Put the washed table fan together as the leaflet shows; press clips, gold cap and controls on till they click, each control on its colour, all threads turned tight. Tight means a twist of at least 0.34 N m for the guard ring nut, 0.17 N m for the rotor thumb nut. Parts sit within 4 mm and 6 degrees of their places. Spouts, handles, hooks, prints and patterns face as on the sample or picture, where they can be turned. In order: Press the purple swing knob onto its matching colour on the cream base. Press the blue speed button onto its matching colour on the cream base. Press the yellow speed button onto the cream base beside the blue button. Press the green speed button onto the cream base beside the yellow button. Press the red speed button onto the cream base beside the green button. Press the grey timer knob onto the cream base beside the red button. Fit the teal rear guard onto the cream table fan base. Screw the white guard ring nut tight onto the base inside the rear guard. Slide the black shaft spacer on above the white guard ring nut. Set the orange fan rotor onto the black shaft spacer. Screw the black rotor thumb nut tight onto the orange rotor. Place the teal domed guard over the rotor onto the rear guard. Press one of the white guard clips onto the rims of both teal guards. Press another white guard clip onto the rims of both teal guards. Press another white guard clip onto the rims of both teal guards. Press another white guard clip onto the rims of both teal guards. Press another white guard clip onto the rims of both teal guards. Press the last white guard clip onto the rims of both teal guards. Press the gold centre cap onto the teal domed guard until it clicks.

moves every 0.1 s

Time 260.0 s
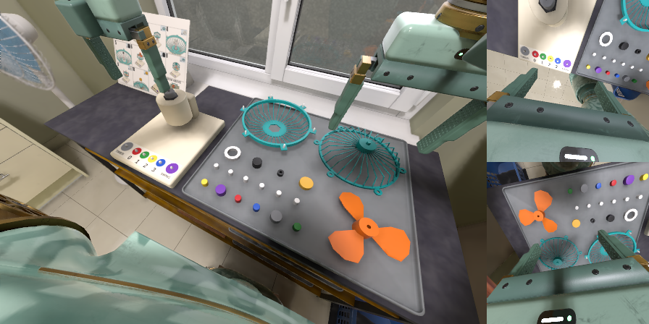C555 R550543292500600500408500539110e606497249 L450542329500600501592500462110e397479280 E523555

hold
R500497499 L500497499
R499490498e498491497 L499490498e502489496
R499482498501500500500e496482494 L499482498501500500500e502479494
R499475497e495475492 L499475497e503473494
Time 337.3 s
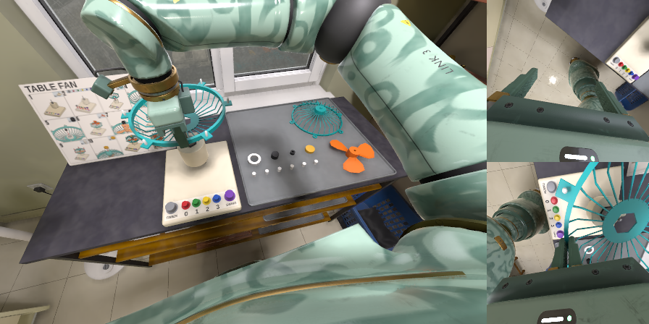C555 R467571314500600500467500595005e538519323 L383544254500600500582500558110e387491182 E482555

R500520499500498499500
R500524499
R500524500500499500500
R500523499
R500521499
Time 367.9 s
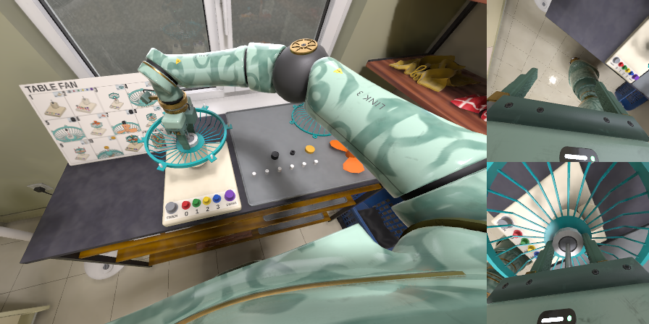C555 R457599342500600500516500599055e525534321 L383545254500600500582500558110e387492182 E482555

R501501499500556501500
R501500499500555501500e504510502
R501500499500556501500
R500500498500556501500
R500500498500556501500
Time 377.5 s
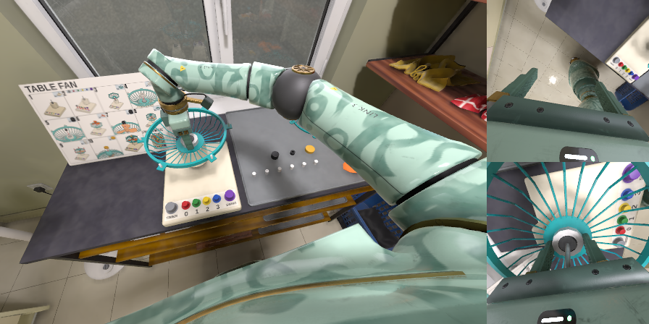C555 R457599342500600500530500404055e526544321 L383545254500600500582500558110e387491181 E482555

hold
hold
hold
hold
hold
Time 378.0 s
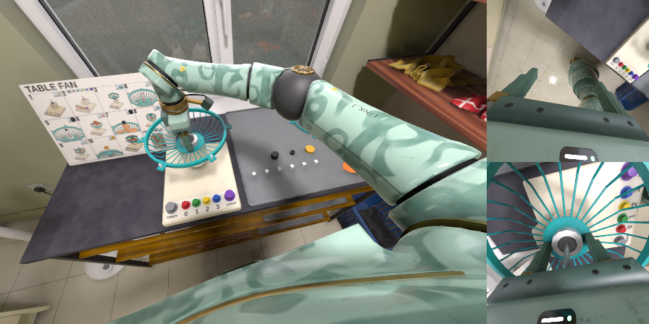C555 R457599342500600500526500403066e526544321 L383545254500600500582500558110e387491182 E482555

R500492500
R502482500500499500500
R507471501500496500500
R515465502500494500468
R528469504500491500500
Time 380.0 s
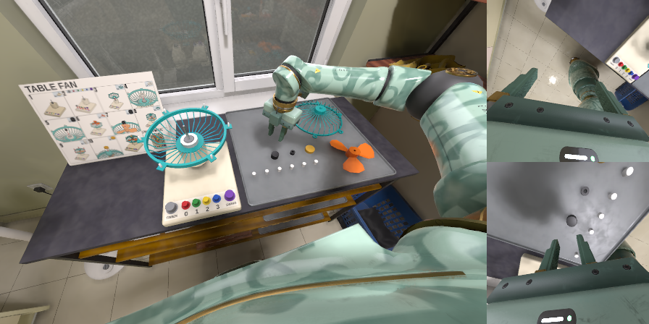C555 R533609355499600500577501436034e595545318 L383544254500600500582500558110e387491182 E482555

R543534507500490500500
R541532507501490500500
R534527506501492499500
R527521504500494499500
R516513502500496500500
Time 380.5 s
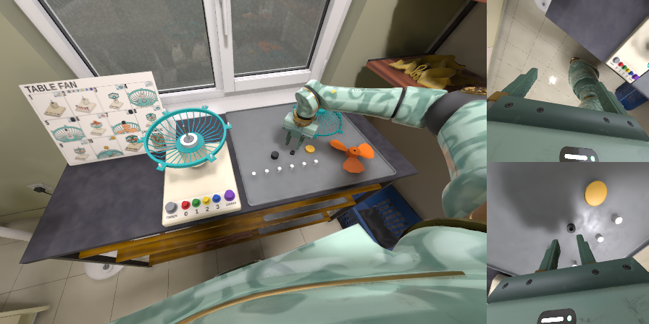C555 R552624358500600500586500449034e604549312 L383544254500600500582500558110e387491182 E482555

R508506501
hold
hold
hold
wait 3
R500503500
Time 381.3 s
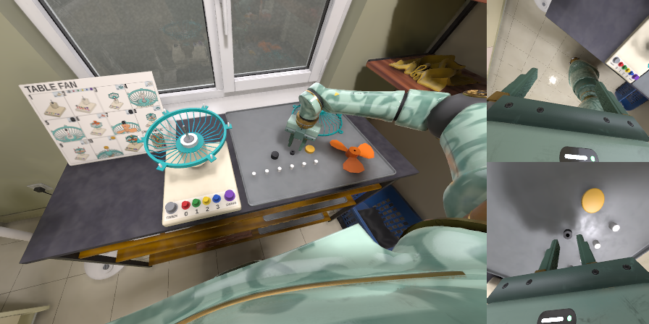C555 R554626359499600500587501450034e605550311 L383544254500600500582500558110e387491182 E482555

R500508500
R499513500
R499516500
R500516500
R500514499
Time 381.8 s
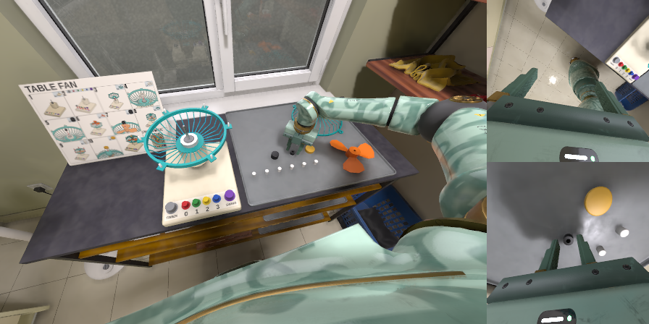C555 R554633359499600500587501450034e603553312 L383544254500600500582500558110e387491182 E482555

R500510499
R500506500
hold
hold
hold
R500500499500500500466
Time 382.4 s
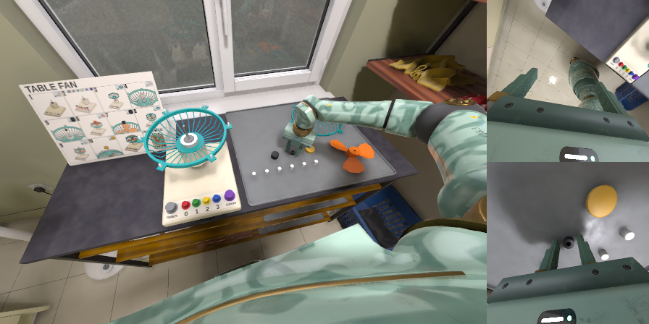C555 R553636359499600500587501450034e602555312 L383544254500600500582500558110e387491182 E482555

hold
hold
R501499500
hold
hold
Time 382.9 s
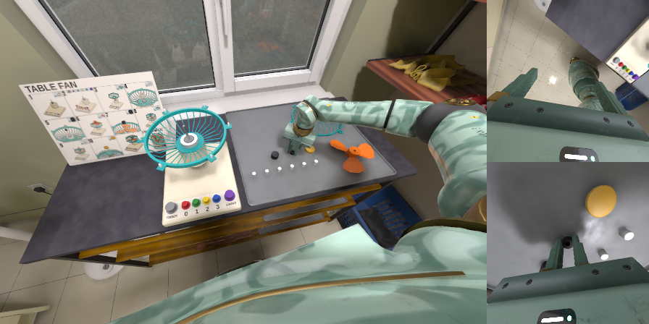C555 R554636359499600500587501450019e602554312 L383544254500600500582500558110e387491182 E482555

hold
R498493500
R495484499500499500500
R488472498500496500500
R480464496500494500500
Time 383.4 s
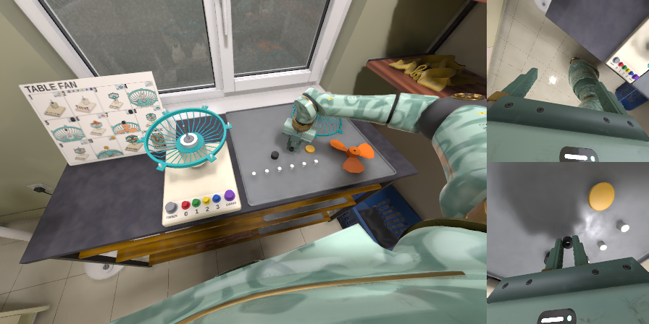C555 R550628358499600501588501453019e603552312 L383544254500600500582500558110e387491182 E482555

R470461494500492500500
R464462493500490500500
R462463493500490500500
R461463493500490500500
R461463493499490500500
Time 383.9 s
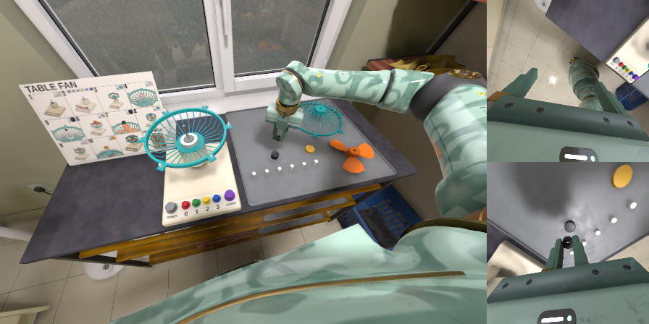C555 R531608355499600501595501469019e595545318 L383544254500600500582500558110e387491182 E482555

R461463493499489500500
R461463493500489500500
R460462493500490500500
R461463493500490500500
R460464493500490500500
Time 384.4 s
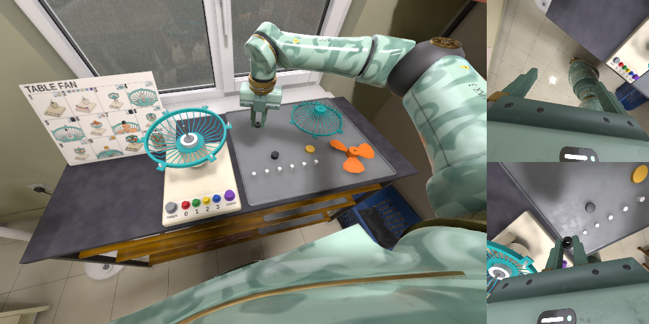C555 R511589351500600501599500488018e580535325 L383544254500600500582500558110e387491182 E482555

R458468492500489500500
R455473492500489500500
R452481491500489501500
R449488491500490501500
R448492490500490501500
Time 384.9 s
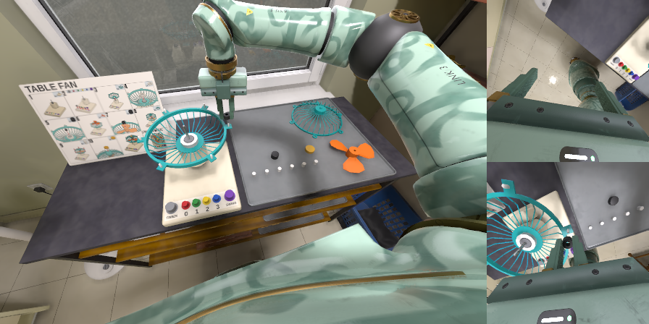C555 R486578347500600500600500507018e558527328 L383544254500600500582500558110e387491182 E482555

R447494490501490500500
R448495491501490500500
R449496491501490501500
R457497492500491501500
R467499494500493501500
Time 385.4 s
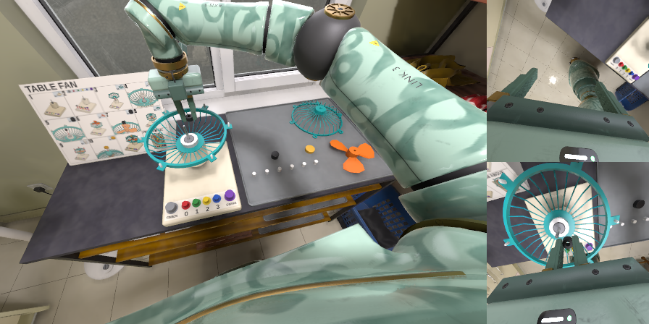C555 R461576343500600500597500524018e532525323 L383545254500600500582500558110e387491182 E482555

R480500497501496501500
R490501499501498500500
hold
hold
hold
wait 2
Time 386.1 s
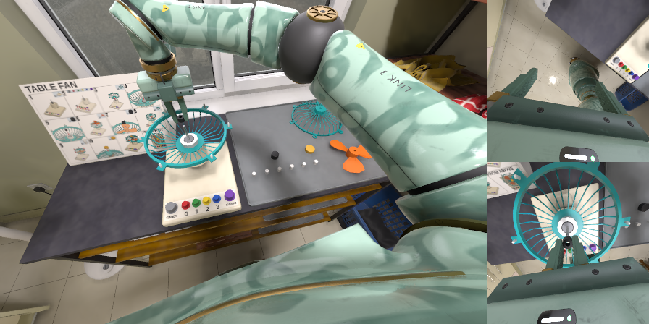C555 R457576342500600501596500527018e526525320 L383544254500600500582500558110e387491182 E482555

R500502499
R500505499
R500509500
R500511500
R500512500
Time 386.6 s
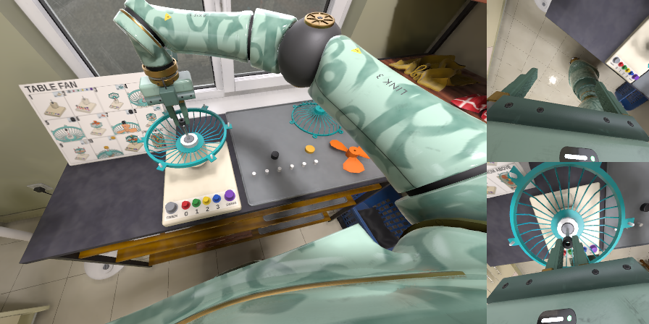C555 R457580342500600500596500527018e526527321 L383544254500600500582500558110e387491182 E482555

R501513500
R501515500
R500517500
R500520500
R500521500
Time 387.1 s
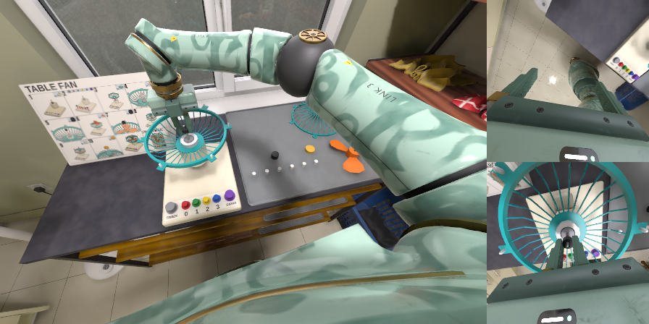C555 R457588342500600500596500527018e526532321 L383544254500600500582500558110e387491182 E482555

R500519500
R501515499
R500510499
R500505500
hold
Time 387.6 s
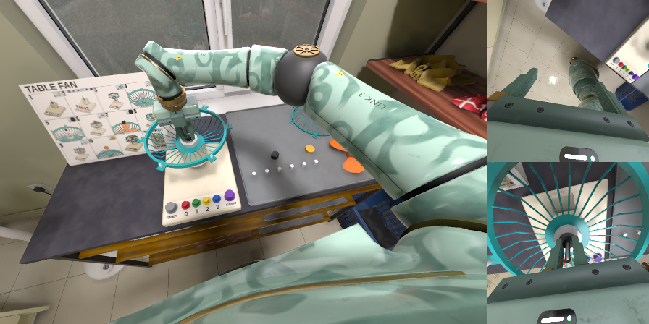C555 R457595342500600501596500527018e526536321 L383544254500600500582500558110e387491182 E482555

hold
hold
R501500500500500501512
hold
R500500500500500500500
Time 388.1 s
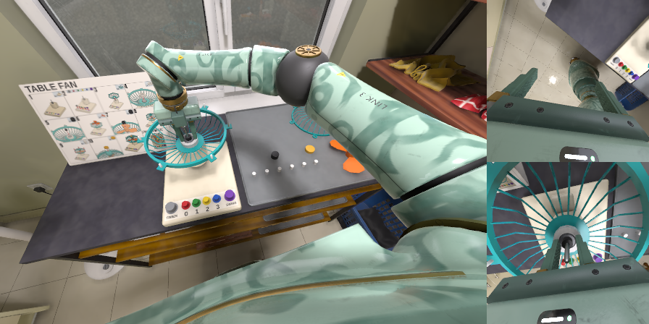C555 R457595343499600501596501527030e527536321 L383544254500600500582500558110e387491182 E482555

hold
R500499499
hold
hold
hold
hold
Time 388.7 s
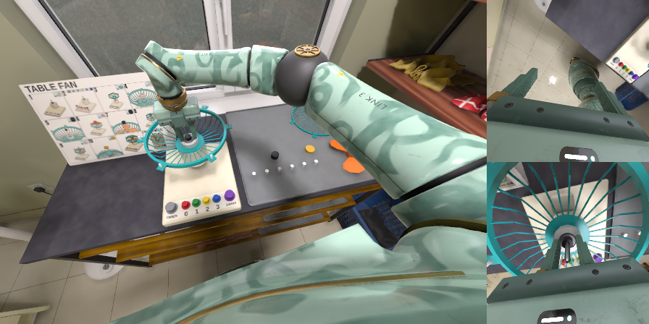C555 R457595342499600501596500527030e526536321 L383544254500600500582500558110e387491182 E482555

R500492500
R501483500500499500500
R505470500500497500500
R512462500500496500530
R524464501500495500500
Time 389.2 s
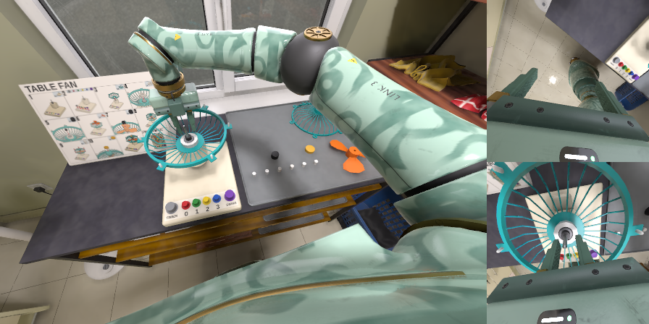C555 R459584343499600501595500530032e529529322 L383545254500600500582500558110e387491182 E482555

R537475503500493500500
R547488504500493500500
R553498505499493500500
R555504504499493499500
R556506504500493499500
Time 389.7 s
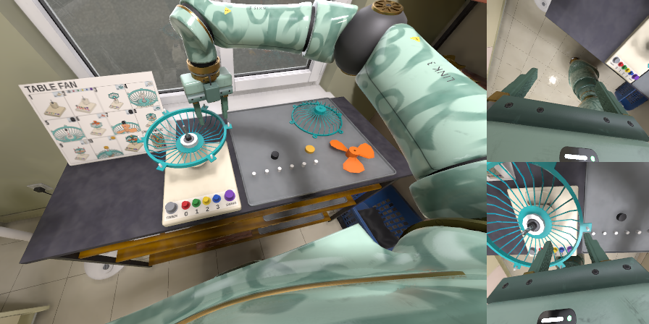C555 R482579344499600501591501541060e553525327 L383545254500600500582500558110e387492182 E482555

R555508504500493499500
R555509505499492499500
R554512505499492500500
R555515504500493500500
R553517504500493499500
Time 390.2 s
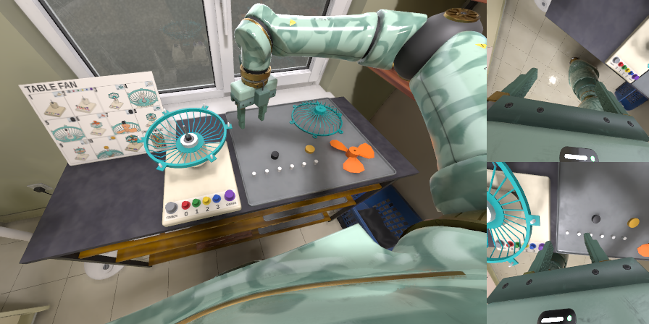C555 R510584347499600501585501553060e580527325 L383544254500600500582500558110e387492182 E482555

R553518504500493499500
R552519504500493499500
R552519504500493499500
R552518504500493499500
R552518504500493500500
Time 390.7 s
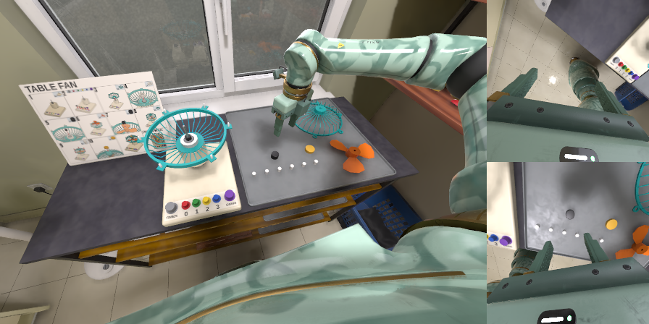C555 R538594349499600501577500564060e601531315 L383544254500600500582500558110e387492182 E482555

R551518504500493500500
R552518504500493499500
R553518505500493499500
R552517505500494500500
R552518504500493500500
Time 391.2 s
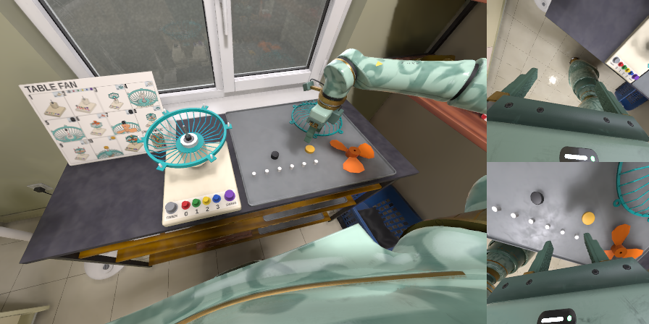C555 R564603351499600500568500573060e616535302 L383544254500600500582500558110e387492182 E482555

R552519504500493499500
R552518504500493499500
R552518504500493499500
R551518504500493500500
R552518504500493500500
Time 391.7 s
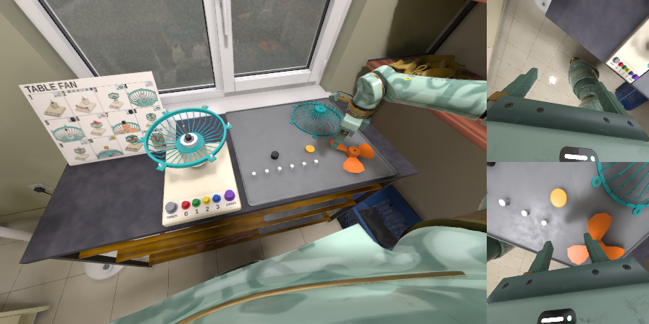C555 R591613354499600500558501581060e624538292 L383544254500600500582500558110e387491182 E482555

R552517504501493500500
R549517504501493499500
R541514503500495499500
R531510503500496499500
R518506502
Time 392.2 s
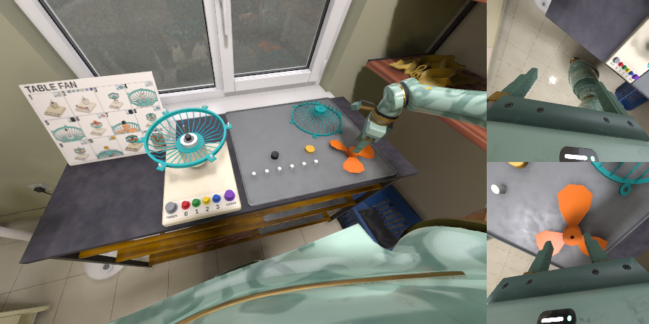C555 R614621355499600500550500587060e626540289 L383544254500600500582500558110e387491182 E482555

R508503501
R503501500500499500500
hold
hold
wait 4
R499499499
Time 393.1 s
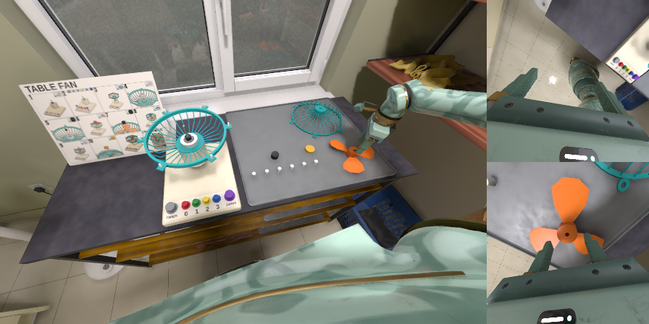C555 R616622356499600500548500588060e626540289 L383544254500600500582500558110e387491182 E482555

hold
hold
hold
R499503500
R499507500
R498513500
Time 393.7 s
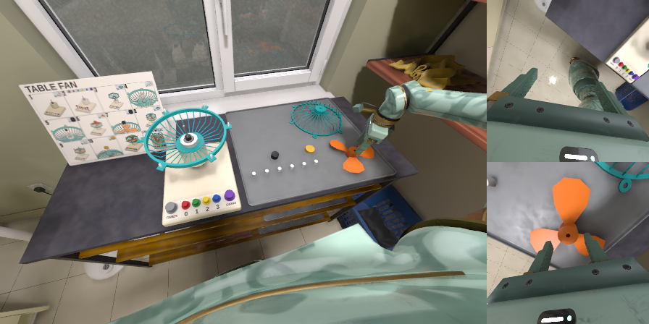C555 R616624356499600500548500588060e626540290 L383544254500600500582500558110e387491182 E482555

R498516501
R498516500
R499513500
R499509500
R500505500
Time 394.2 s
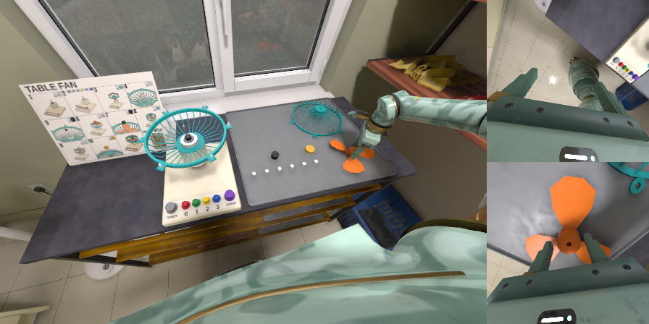C555 R615631356499600500548500588060e624542293 L383544254500600500582500558110e387491182 E482555

hold
R500501499
R500500500
hold
R500499500500500500460
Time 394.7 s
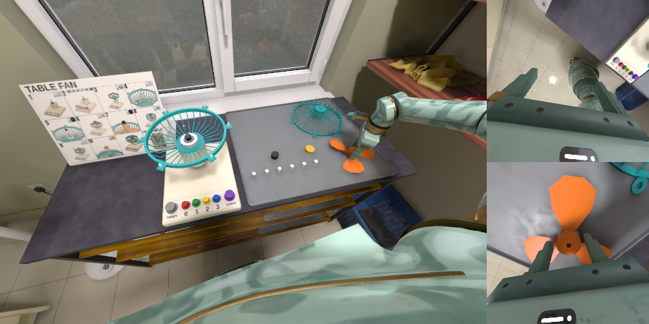C555 R615632356499600500548500588060e624542293 L383544254500600500582500558110e387491182 E482555

R500499500500500500460
R500500499500500500460
R500500500500500500490
R500500499500500500490
R500500500500500500490
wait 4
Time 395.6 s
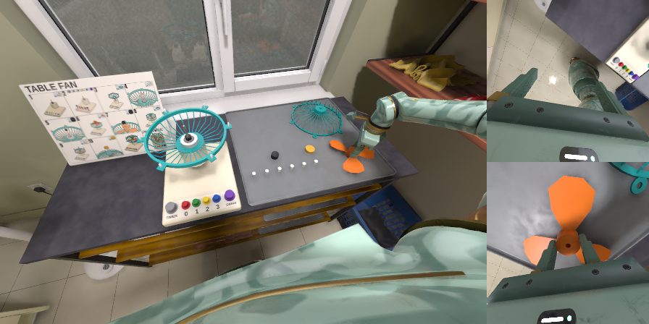C555 R615632356500600500548500588043e624542293 L383544254500600500582500558110e387491182 E482555

R498492499
R494484499
R483475499
R472469498
R461468496
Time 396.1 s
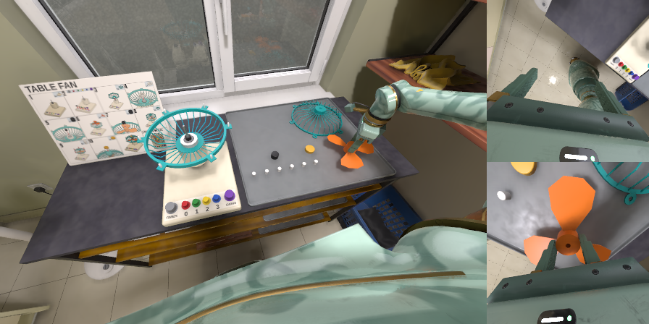C555 R607621355500600500548500588043e625540291 L383544254500600500582500558110e387491182 E482555

R454470496e498492504
R450473495e495491509
R449474495
R449474495500500501500
R450473496
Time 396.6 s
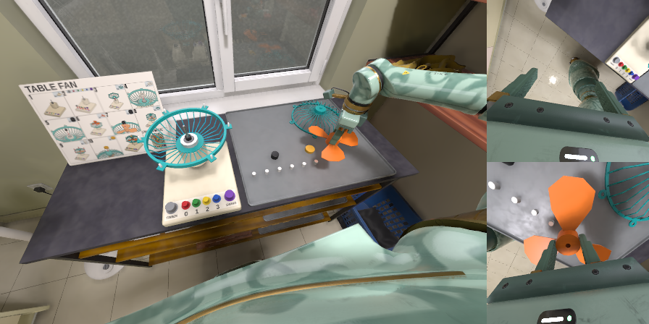C555 R583608353500600501548500587043e623536294 L383545254500600500582500558110e387491182 E482555

R449473496
R449473496
R450473496
R450473495
R449473495
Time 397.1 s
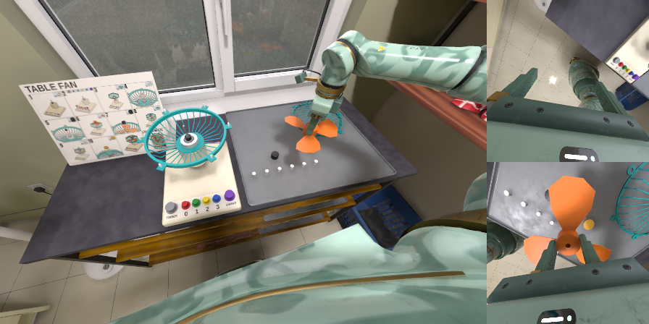C555 R555593351500600501548500588043e613532306 L383544254500600500582500558110e387491182 E482555

R450474495
R450474495
R450473495
R449474496
R449476496e460483519
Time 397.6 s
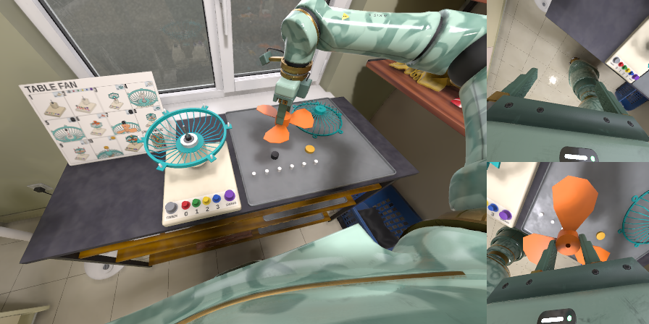C555 R528580349500600500548500588043e596526318 L383545254500600500582500558110e387491182 E482555

R448479495
R446483495
R445489495
R445492495
R444494494
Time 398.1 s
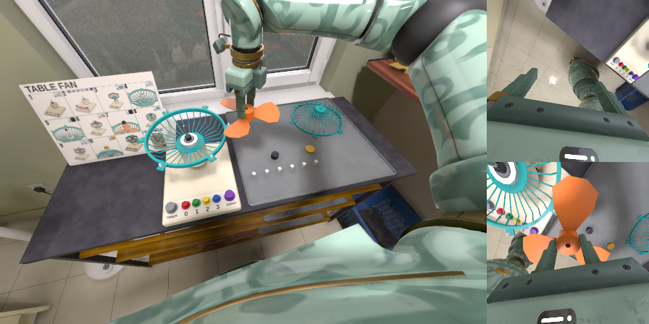C555 R500573346500600500548500588043e572520325 L383545254500600500582500558110e387491182 E482555

R443494494
R444496495
R444497495
R444499495
R446500495
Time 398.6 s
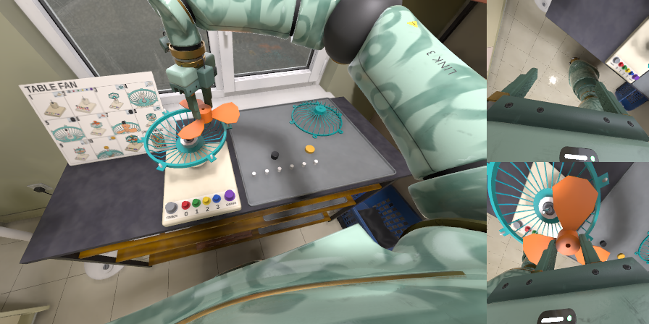C555 R471571344500600500548500588043e543519325 L383545254500600500582500558110e387491182 E482555

R453501497
R464501498
R479500499
R490500500
hold
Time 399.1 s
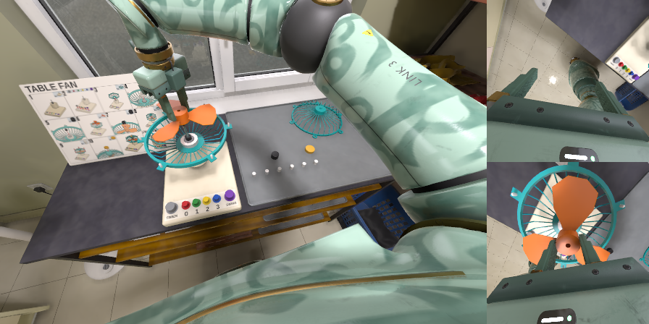C555 R457572343500600501548500588043e526520319 L383545254500600500582500558110e387491182 E482555

hold
R501500500500501500500
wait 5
R501499500
hold
hold
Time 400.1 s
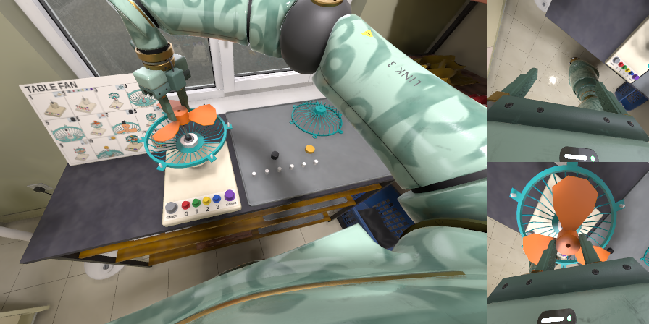C555 R457572343500600500549500587043e526520319 L383545254500600500582500558110e387492182 E482555

hold
R500501499500498500500
R500505499500497500500
R499509499500496500500
R499512499500495500500
R500513499
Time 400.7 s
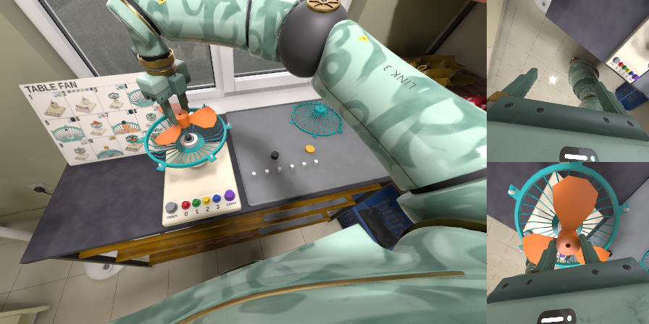C555 R457575343500600500544500590043e525522319 L383545254500600500582500558110e387492182 E482555

R500514499500498501500
R500517499
R501519500
R501519500
R500517500
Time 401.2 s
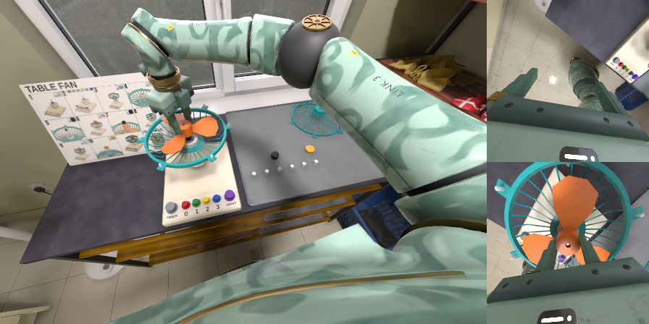C555 R457585343499600500542500591043e526528321 L383545254500600500582500558110e387491182 E482555

R500511500
R501506499
hold
hold
R500500500
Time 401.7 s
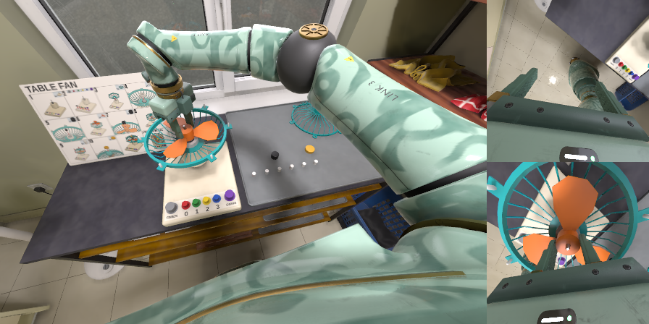C555 R457588343499600500542500591043e526530321 L383545254500600500582500558110e387492182 E482555

hold
hold
R500500500500500500513
hold
hold
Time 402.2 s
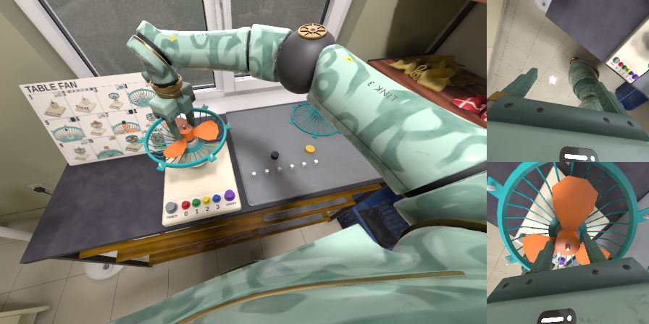C555 R457588343499600500542500591056e526530321 L383545254500600500582500558110e387492182 E482555

hold
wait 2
R502493500
R505485500500498500500
R513478501500495500500
R523476503500492500490
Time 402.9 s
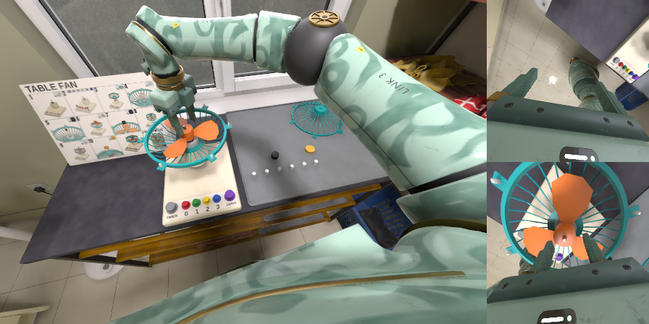C555 R460582343499600500538500592056e529526322 L383545254500600500582500558110e387492182 E482555

R536482506500489500500
R545492507500488500500e545497513
R550501507500487499500e549501511
R552505508500486499500
R552508508500486499500
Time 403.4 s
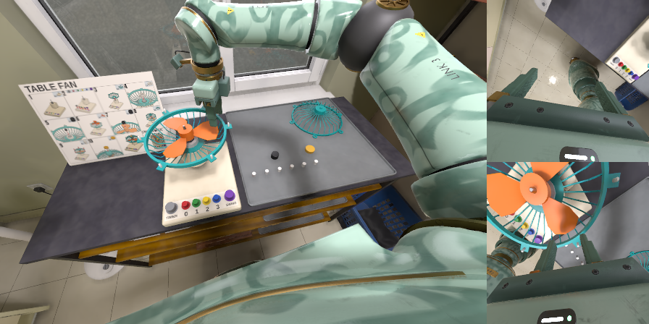C555 R484579347499600501516499599046e551523327 L383544254500600500582500558110e387491182 E482555

R550511507500486500500
R548518507500486500500
R545525507499486499500
R542531506499487499500
R540533506500487499500
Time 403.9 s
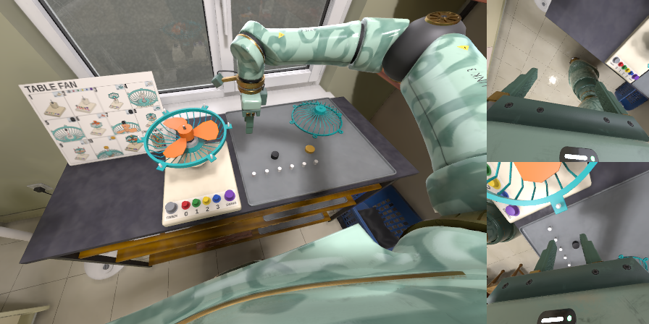C555 R507592350499600500491500600046e574528326 L383544254500600500582500558110e387491182 E482555

R538534505500487500500
R538535505500486500500
R536538505500486500500
R533539505500487500500
R529541505500487499500
